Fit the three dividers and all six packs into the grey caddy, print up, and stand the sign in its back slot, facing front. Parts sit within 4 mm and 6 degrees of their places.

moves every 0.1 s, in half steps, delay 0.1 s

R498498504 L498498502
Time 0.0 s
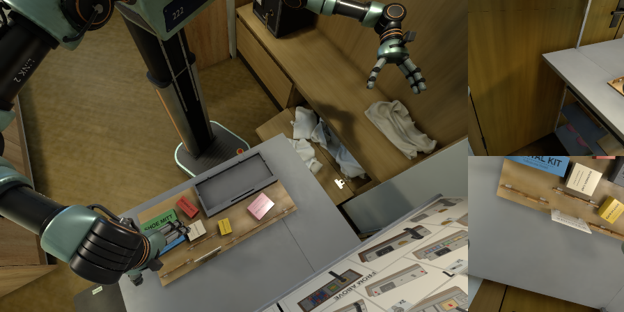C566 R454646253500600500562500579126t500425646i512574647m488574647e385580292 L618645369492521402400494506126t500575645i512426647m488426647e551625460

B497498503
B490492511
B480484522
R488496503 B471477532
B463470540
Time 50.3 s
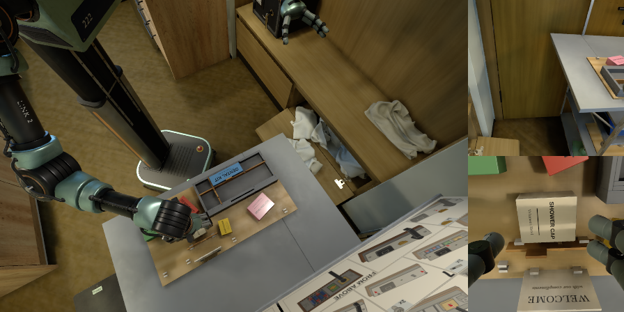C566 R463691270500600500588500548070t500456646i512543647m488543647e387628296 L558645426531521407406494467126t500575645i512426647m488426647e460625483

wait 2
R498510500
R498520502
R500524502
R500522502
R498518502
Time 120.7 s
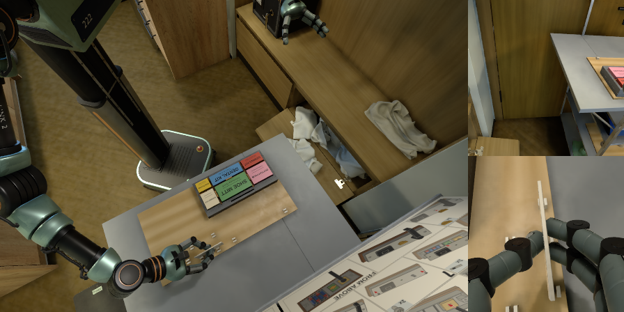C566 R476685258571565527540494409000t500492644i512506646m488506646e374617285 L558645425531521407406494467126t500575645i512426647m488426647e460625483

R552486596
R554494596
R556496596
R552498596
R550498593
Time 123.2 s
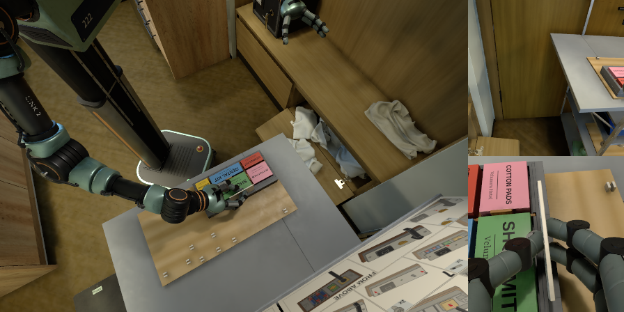C566 R500689299573562529540496409000t500492644i512506646m488506646e385635309 L558645426531521407406494467126t500575645i512426647m488426647e460625483

hold
hold
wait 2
R500504502500500502500
R502510502
R502510502
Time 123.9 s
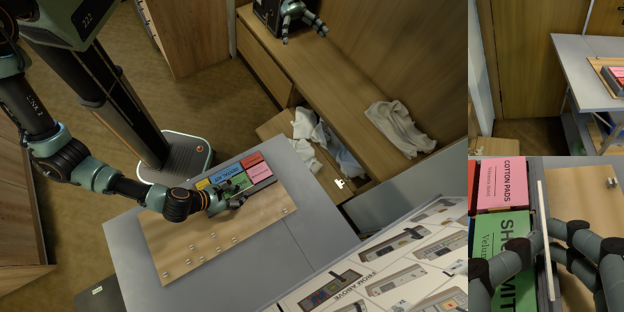C566 R501690299571564529540496409000t500492644i512506646m488506646e386636309 L558645426531521407406494467126t500575645i512426647m488426647e460625483

R500506502498500500500
R498502500
hold
hold
hold
hold
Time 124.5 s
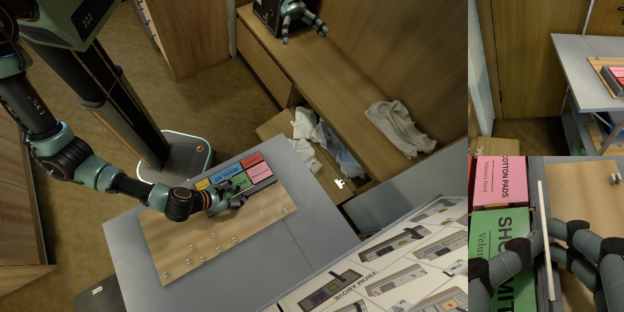C566 R501692299571565528540495409000t500492644i512506646m488506646e387636310 L558645426531521407406494467126t500575645i512426647m488426647e460625483

hold
R496498498
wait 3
Rt500507497i500495498m500493498
Rt500499500i500499500m500499500
Rt500498500i500501500m500501500
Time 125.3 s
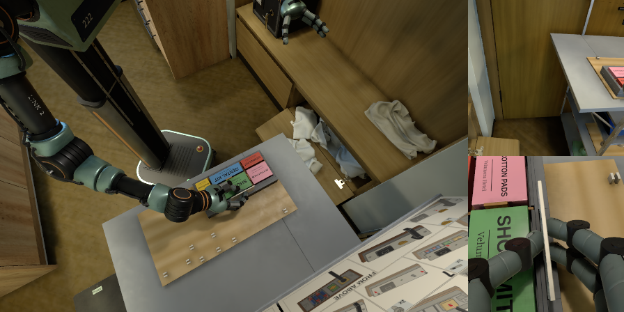C566 R501692299571565528540495409000t500491645i512507646m488507647e387636310 L558645426531521407406494467126t500575645i512426647m488426647e460625483

Rt500498500i500503500m500503500
Rt500497500i500504500m500504500
Ri500504500m500504500
Ri500504500m500505500
Rt500498500i500503500
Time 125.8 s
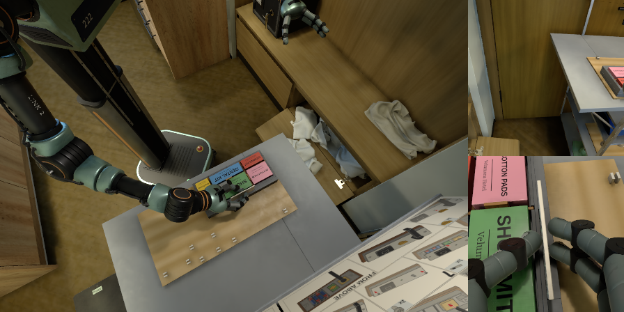C566 R501692299571565528540495409006t500487645i512510646m488510647e387636310 L558645426531521407406494467126t500575645i512426647m488426647e460625483

Ri500503500
hold
hold
hold
R498494500t500491501i500509501m500509500
R498484500t500487501i500513501m500513500
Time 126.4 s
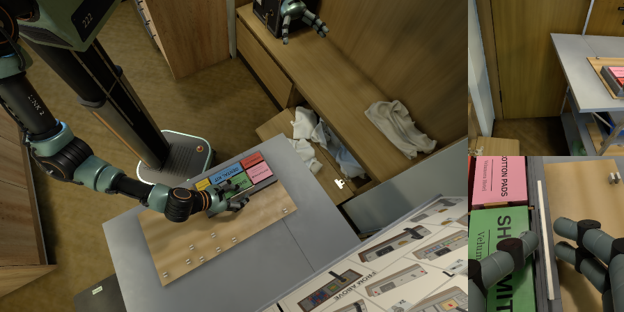C566 R501692299571564528540495409013t500485645i512515646m488514647e387636310 L558645426531521407406494467126t500575645i512426647m488426647e460625483

R498466500i500511500
R498448502
R495436508
R493430516500498500500
R488430533500496500500
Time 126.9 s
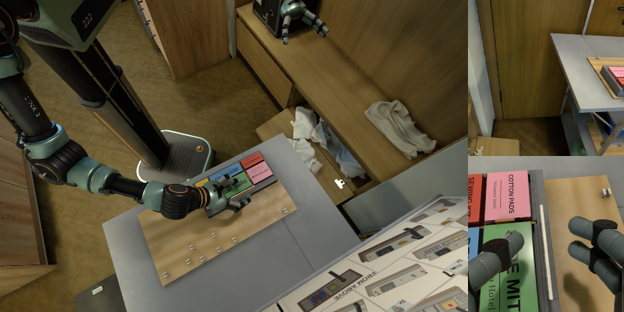C566 R501680300571565528541495409037t500472646i512527647m488527647e382634306 L558645426531521407406494467126t500575645i512426647m488426647e460625483

R478428553500492500500
R473430570502490500500
R471432578502488500500
R471436580500488500500
R471444580500488500500
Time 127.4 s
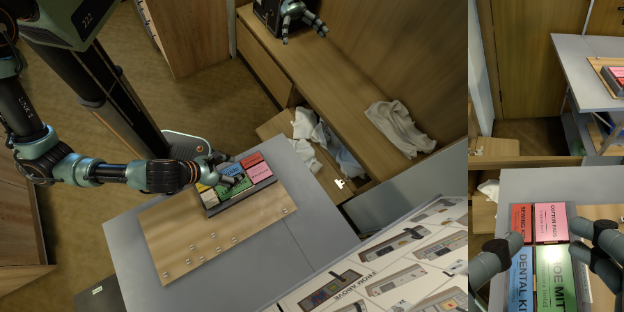C566 R495661317568565534548495412038t500472646i512527647m488527647e376634308 L558645426531521407406494467126t500575645i512426647m488426647e460625483

R471464578502486500500
R469484580502486500500
R469492582500488498500
R469496580500488500500
R473498572500488500500
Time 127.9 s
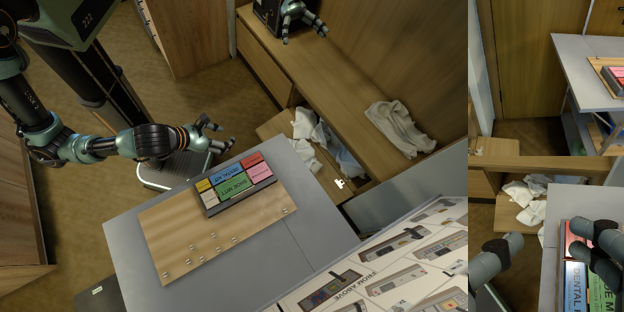C566 R488654337565565540556495417038t500472646i512527647m488527647e374639323 L558645426531521407406494467126t500575645i512426647m488426647e460625483

R478498561500490500500
R483500539
R491500517502496500500
R496500506
hold
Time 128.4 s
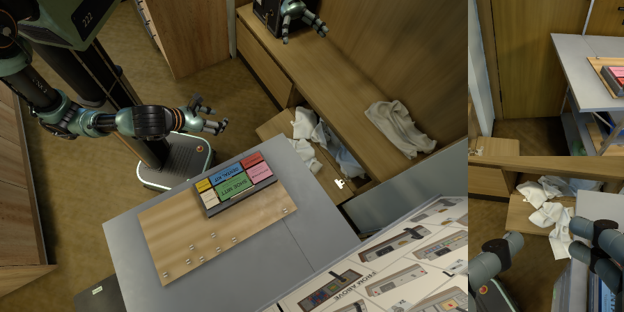C566 R483654351562564545562495422038t500472646i512527647m488527647e373641343 L558645426531521407406494467126t500575645i512426647m488426647e460625483

hold
hold
hold
hold
hold
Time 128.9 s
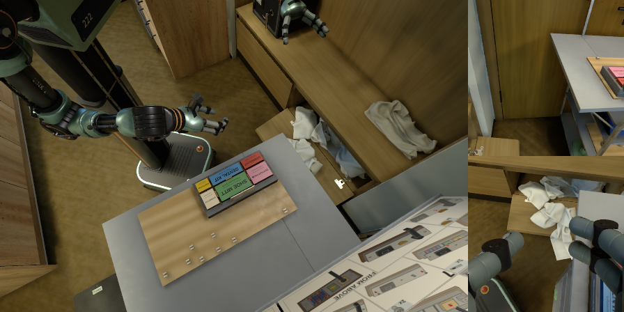C566 R483654351561564546562496422038t500472646i512527647m488527647e373641343 L558645426531521407406494467126t500575645i512426647m488426647e460625483

hold
hold
hold
hold
hold
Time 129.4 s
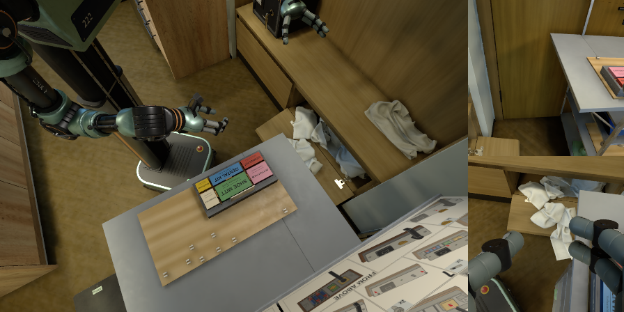C566 R483654351561564546562496422038t500472646i512527647m488527647e373641343 L558645426531521407406494467126t500575645i512426647m488426647e460625483

hold
hold
hold
hold
hold
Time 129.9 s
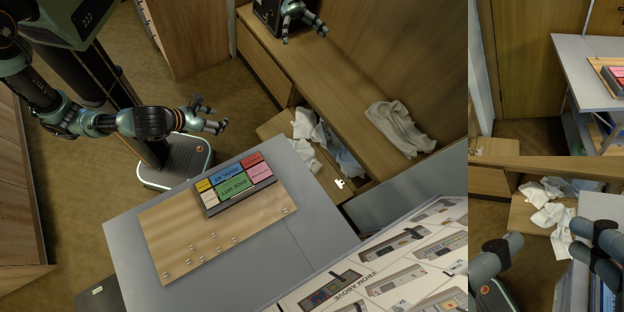C566 R483654351561564546562496422038t500472646i512527647m488527647e373641343 L558645426531521407406494467126t500575645i512426647m488426647e460625483

done
